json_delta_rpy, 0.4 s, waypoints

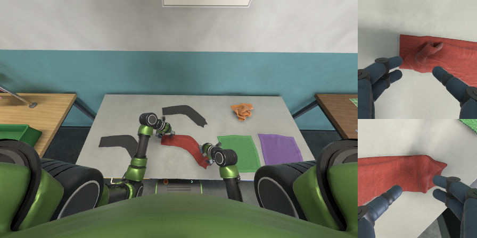R 272 -165 882, 1 0 -100, -80 -60 -1, 45, tips 0 -32 145, 12 31 146, -12 30 146. L 408 90 882, 0 0 -100, -1 -100 0, 45, tips 0 31 145, 12 -30 147, -12 -30 147. Base. Head 0 60. Camera 98 0 1651, 50 0 -87, 0 -100 0

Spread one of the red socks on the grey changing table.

{"right": {"position": {"x": -16.1, "y": -5.7, "z": -49.7}, "rotation": {"roll": 0.0, "pitch": 0.1, "yaw": -1.5}, "thumb": {"thumb_x": 0.0, "thumb_y": -0.5, "thumb_z": 0.0}, "index": {"index_x": 0.0, "index_y": 0.6, "index_z": 0.1}, "middle": {"middle_x": 0.0, "middle_y": 0.6, "middle_z": 0.2}}, "left": {"position": {"x": 0.1, "y": 0.0, "z": -0.1}, "thumb": {"thumb_x": 0.0, "thumb_y": -0.6, "thumb_z": 0.3}, "index": {"index_x": 0.0, "index_y": -0.2, "index_z": -0.1}, "middle": {"middle_x": 0.0, "middle_y": -0.6, "middle_z": -0.1}}, "base": {"forward": 0.0, "left": 0.1, "turn_left": 0.0}}
